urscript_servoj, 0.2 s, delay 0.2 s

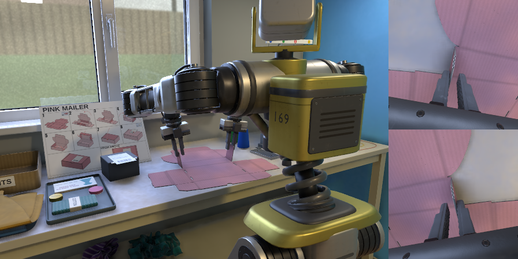R joints 78 29 -87 70 87 -77 45, 543 -143 63, 1 15 -99, -7 -99 -15, 15. L joints 80 18 -90 59 90 -77 36, 559 89 64, -1 -15 -99, -7 -99 15, 15. Torso joints 350. Base. Camera -527 468 420, 90 -37 -22, -39 -92 -2
servoj([1.3531, 0.5065, -1.5230, 1.2288, 1.5156, -1.3431, 0.7838]) # right
rq_move(221) # right
servoj([1.3876, 0.3123, -1.5656, 1.0284, 1.5712, -1.3479, 0.6308]) # left
rq_move(221) # left
set_torso([0.350])
set_base([0.000, 0.000, 0.0000])

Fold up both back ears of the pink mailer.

servoj([1.3609, 0.3868, -1.5587, 1.1557, 1.5102, -1.3280, 0.8356]) # right
servoj([1.3743, 0.2014, -1.5717, 0.9609, 1.5489, -1.3397, 0.6771]) # left
set_base([0.000, 0.000, 0.0001])
